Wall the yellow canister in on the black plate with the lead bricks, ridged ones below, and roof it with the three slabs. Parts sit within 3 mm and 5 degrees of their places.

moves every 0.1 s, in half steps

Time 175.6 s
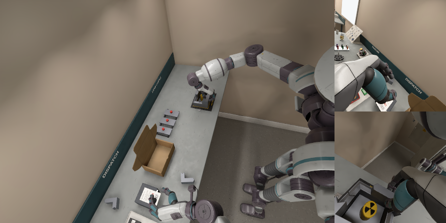C550 R540778500500600507593502464019t522537653i533577654m510577655e617692509 L454707300450555567580500560036t522470653i534414654m509414654e569663187

Re498502501
hold
hold
R501502497
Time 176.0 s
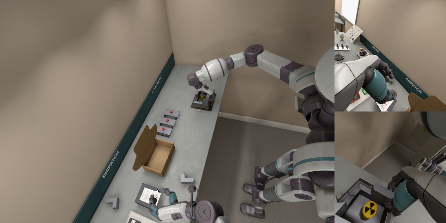C550 R540778500500600507593503464018t522537653i533576654m510576655e617692509 L455708299450555567580500560036t522470653i534414654m509414654e568663187

R500492500
hold
hold
hold
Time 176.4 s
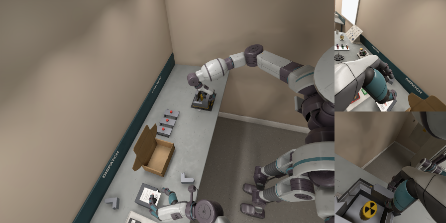C550 R540778500500600507593502464018t522537653i533576654m510576655e617692509 L454708299450555567580500560036t522470653i534414654m509414654e569663187

R501490497
hold
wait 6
L501500497
R501498497500500500500t502519494i499491497m498490496
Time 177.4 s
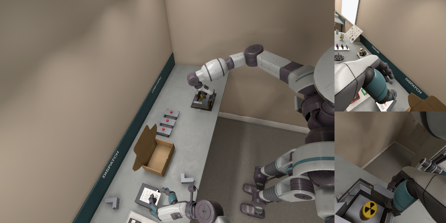C550 R540778500500600507593502464019t522537653i533576654m510576655e617692509 L454707300450555567580500560036t522470653i534414654m509414654e569663187

Rt500502500i500499500m500499500
Rt500499500i500501500m500501500
hold
Rt500501500i500501500m500501500
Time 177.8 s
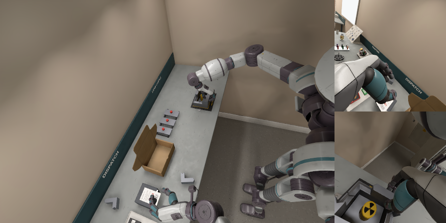C550 R540777500500600507593502464023t522534654i533578654m510578655e617692509 L455707299450555567580500560036t522470653i534414654m509414654e569663187

Rt500500499i500501500m500501500
Rt500497500i500505500m500505500
Rt500494499i500509500m500509499
Rt499495499i500507500m499507499
Rt499498500
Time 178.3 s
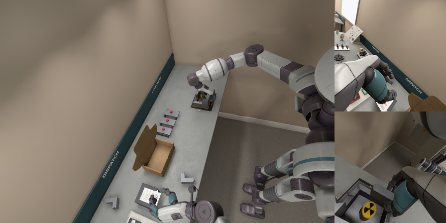C550 R540778500500600507593502464035t522530653i533586654m510585654e617692509 L455708299450555567580500560036t522470653i534414654m509414654e569663187

Ri501500500
Ri500499500
Rt500501500
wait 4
R499502503
hold
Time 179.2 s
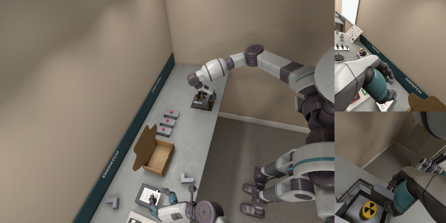C550 R540778500500600507593502464035t521530653i533585654m509586654e617692509 L455707299450555567580500560036t522470653i534414654m509414654e569663187

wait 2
R500498500
R501494502
R501482504
R500468506
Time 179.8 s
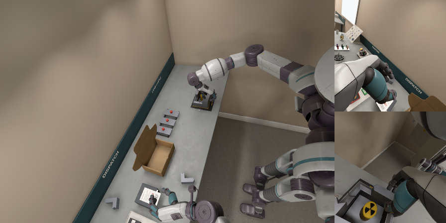C550 R540776501500600507593502464035t521530653i533585654m509586654e618691509 L455708299450555567580500560036t522470653i534414654m509414654e569663187

R500456506
R499450503t500498500i500503500m500502500e503470507
R491448482502508499500t500495500i500506500m500505500e493462505
R478454455504518499500t500494500i500507500m500506500e478460500
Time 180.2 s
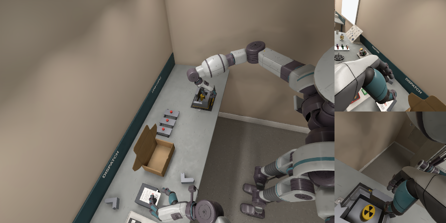C550 R540767500500600507592503462039t521528653i533588654m509588654e618686510 L455707299450555567580500560036t522470653i534414654m509414654e569663187

R464470426504528500500e467478492
R456488408504534499500i500502500e460498486
R455502399504536499500e455512484
R453508398504538499500e454516482
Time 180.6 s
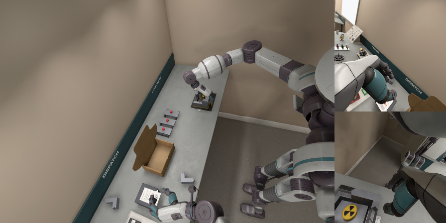C550 R532763483503599511582504443048t521524653i533592654m509592654e610684508 L455707299450555567580500560036t522470653i534414654m509414654e569663187

R455510398502540499500e456520481
R453508400501540497500e455518479
R453512400501538497500e454518477
R453514398502538499500e455518475
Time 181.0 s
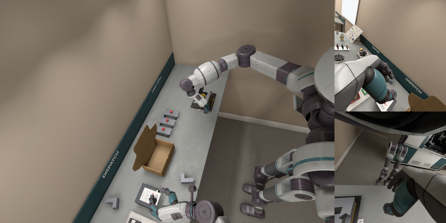C550 R523765462508599513563505422048t521524653i533592654m509592654e600687503 L455708299450555567580500560036t522470653i534414654m509414654e568663187

R451512399502538499500e459522473
R453512398501538497500e458532471
R455516399501538497500
R453514400501540497500
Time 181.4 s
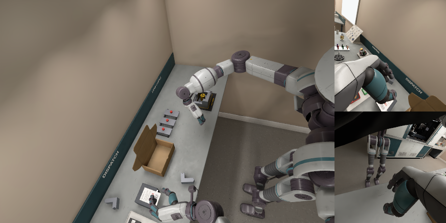C550 R514768441514598513540506408048t521524653i533592654m509592654e591693497 L455708299450555567580500560036t522470653i534414654m509414654e568663187

R452512401501540497500
R452512401501538497500e457516468
R451512399501538497500e457512468
R453512398501538497500e459512467
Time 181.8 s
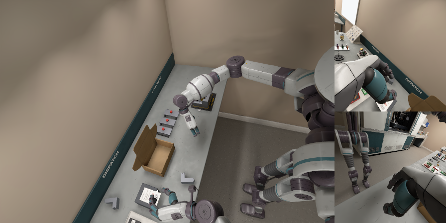C550 R505770420521597510513508401048t521524653i533592654m509592654e582696490 L455707299450555567580500560036t522470653i534414654m509414654e569663187

R453514400499538498500e461516466
R452512403499540498500e462514464
R452512403499540496500e463514461
R453514400499538496500e460514460
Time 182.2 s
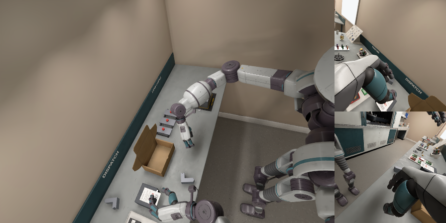C550 R497772401526596506489509401048t521524653i533592654m509592654e573698482 L455707299450554567580500560036t522470653i534414654m509414654e569663187

R455516399499538496500e462514459
R453514400499538498500e461512457
R452510401499540498500e463508457
R454514402497540497500e462508453
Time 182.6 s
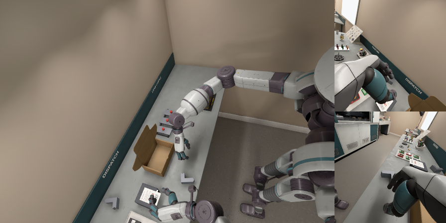C550 R487774378530595497460510409048t521524653i533592654m509592654e565700472 L454707299449555567580500560036t522470653i534414654m509414654e569663187

R456516401497538497500e461508451
R452512403497538499500e460502449
R456514408497536499500e462502448
R459512415497532499500
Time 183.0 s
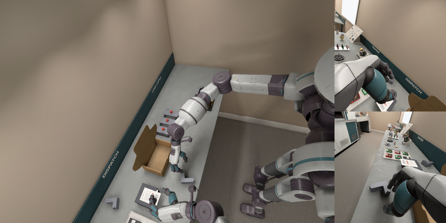C550 R478777357532594487437511423048t521524653i533592654m509592654e556701461 L455708299450555567580500560036t522470653i534414654m509414654e569663187

R467506429497524499500
R477508447498516501500
R486506471
hold
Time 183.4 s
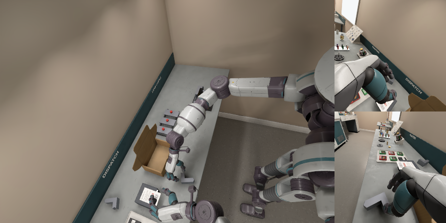C550 R473778345531593483428511431048t521524653i533592654m509592654e552702453 L455707299450555567580500560036t522470653i534414654m509414654e569663187

hold
hold
R500500500
hold
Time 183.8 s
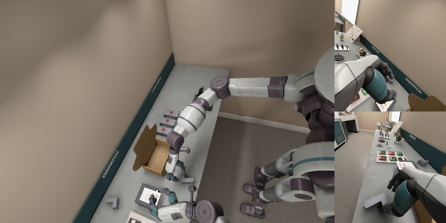C550 R473778345530594483428510431048t521524653i533592654m509592654e552702453 L455707299450554567580500560036t522470653i534414654m509414654e569663187

hold
R511506489
R520514481
R523528478e500508496
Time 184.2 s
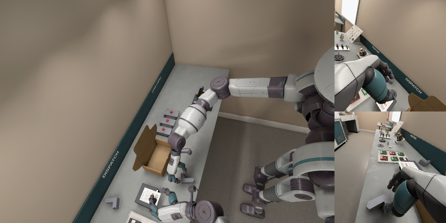C550 R476780343530594482428510431048t521524653i533592654m509592654e552703453 L455707299450555567580500560036t522470653i534414654m509414654e569663187

R519538482e500512494
R511544489499500498500
R503544497
R499534503
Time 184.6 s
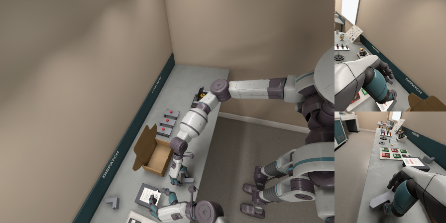C550 R478788341531593482428511431048t521524653i533592654m509592654e552707451 L455708299450555567580500560036t522470653i534414654m509414654e569663187

R501526502
R502516499
R500506500
hold
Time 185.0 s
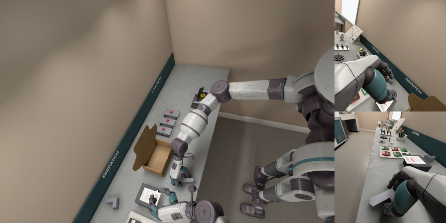C550 R478792341531593482428511431048t521524653i533592654m509592654e553709450 L455707299450554567580500560036t522470653i534414654m509414654e569663187

Rt500503500i500499500m500499500
Rt500506500i500496500m500495500
hold
Rt500505500i500496500m500495500
Rt500504500i500496500m500495500
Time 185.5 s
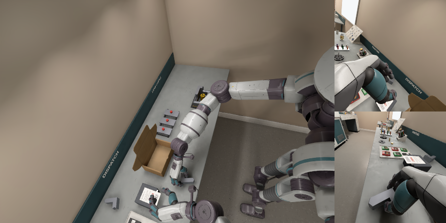C550 R478792341531593482428511431038t521530653i533588654m509588654e553709450 L455707299450554567580500560036t522470653i534414654m509414654e569663187

Rt500504500i500496500m500495500
Rt500504500i500496500m500495500
Rt500504500i500496500m500501500
Rt500500499i500501500m500499500
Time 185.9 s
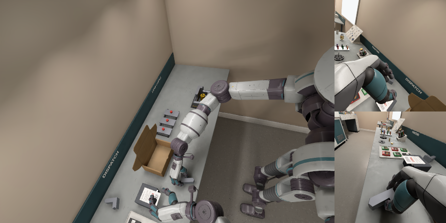C550 R478792341531593482428511431031t522533653i534584655m509585655e553709450 L455707299450554567580500560036t522470653i534414654m509414654e569663187

Rt501512497i499495499m500493498
Rt502522493i499490497m499488495
R500500500t502523493i499489497m499486495
Ri499489497
R500498500t501524492i498488497m500485495
R500496500t502528491i498487496m500484494
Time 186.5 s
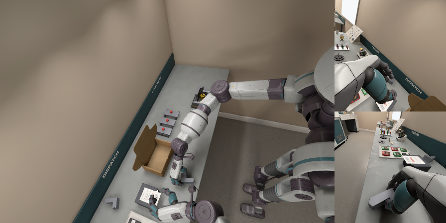C550 R478792341530594482428510431026t522536652i534582654m508584654e553709450 L455707299450554567580500560036t522470653i534414654m509414654e569663187

Rt502531489i498485496m500482493
R497494499t502528491i498487496m500484494
R497492499t503531489i498486496m500483493
R499490498
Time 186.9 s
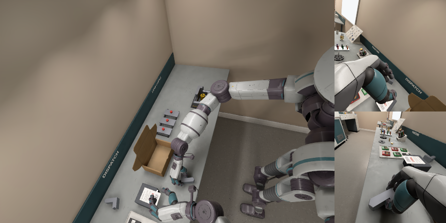C550 R478792341531594482428510431026t521537653i534582654m509584654e553709450 L455707299450554567580500560036t522470653i534414654m509414654e569663187

R499488498
R500486500
R500484500
R500484500
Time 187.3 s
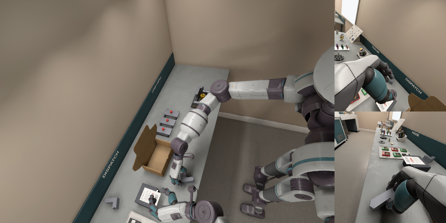C550 R478791341530594482428510431025t520537652i534582654m509584655e553708451 L454707299450554567580500560036t522470653i534414654m509414654e569663187

R500486500
hold
hold
R500484500
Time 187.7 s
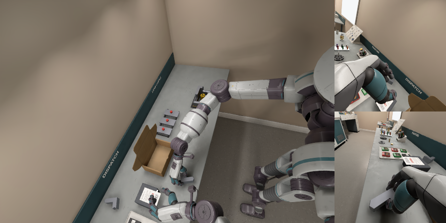C550 R477790341530594482428510431025t520537652i534582654m509584655e553708451 L454707299450554567580500560036t522470653i534414654m509414654e569663187

hold
R500484500
R503482501t507530489i497485495m499482493
R503468501e496480506
